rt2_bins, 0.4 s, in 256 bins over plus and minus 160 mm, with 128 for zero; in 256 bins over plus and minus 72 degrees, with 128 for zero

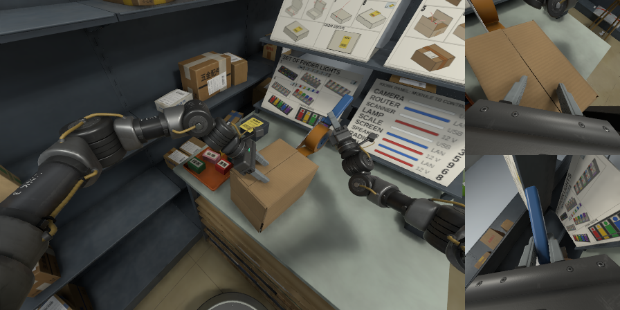R 740 -393 265, 91 24 34, 42 -54 -73, 22. L 511 -109 209, -8 -71 -70, -99 11 0, 60. Base. Head 0 47. Camera 129 0 695, 68 0 -73, 0 -100 0

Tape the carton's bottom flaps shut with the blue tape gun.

0 126 131 128 128 128 128 254 128 128 128 128 128 128 116 128 128 128 128 128
